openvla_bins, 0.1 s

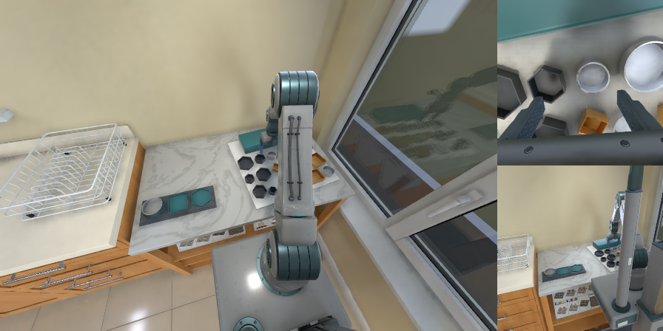R 119 -83 907, 0 64 77, 96 -20 17, 93. Base. Head -15 51. Camera 734, 0 -64 -77

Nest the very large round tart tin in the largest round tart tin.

145 121 135 128 128 128 215 128 128 128 128 128
